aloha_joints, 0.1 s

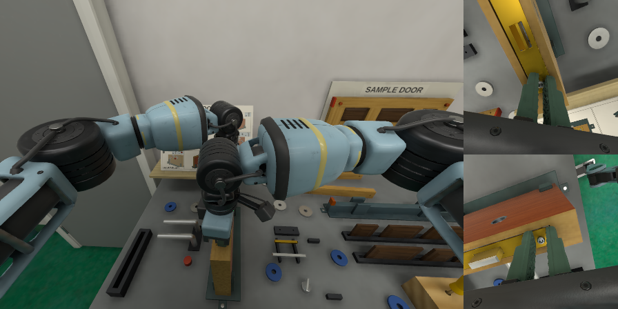R joints 116 9 -95 107 -80 83 -167, 346 29 1057, -1 0 -100, -99 11 1, 14. L joints 112 9 -97 66 -80 87 -159, 553 30 1057, 0 -1 -100, 58 82 -1, 8. Torso joints 489. Base. Head 2 35. Camera 139 2 1430, 82 3 -57, 3 -100 0
[1.960, 0.152, -1.697, 1.149, -1.401, 1.523, -2.770, 0.07, 2.024, 0.166, -1.660, 1.876, -1.391, 1.457, -2.911, 0.13, 0.489, 0.000, 0.000, 0.000, 0.034, 0.603]

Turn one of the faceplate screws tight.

[1.961, 0.158, -1.697, 1.156, -1.401, 1.522, -2.760, 0.20, 2.019, 0.166, -1.663, 1.875, -1.399, 1.447, -2.903, 0.00, 0.488, 0.000, 0.000, 0.000, 0.034, 0.602]
